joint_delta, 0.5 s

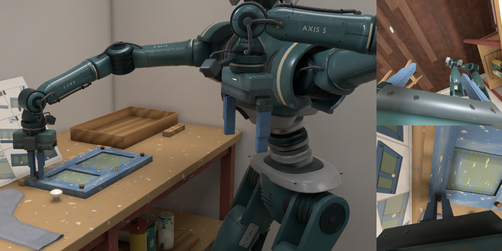R joints 85 33 -108 53 -81 72 -43, 592 -309 41, 0 0 -100, -89 46 0, 12. L joints 12 109 6 122 115 -95 32, 310 379 303, 0 0 -100, 0 -100 0, 110. Torso joints 416. Base. Camera 788 1228 583, -38 -89 -26, -92 39 1

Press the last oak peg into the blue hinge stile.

R482490501479500488490488 L490505507498502504499500 B500500500
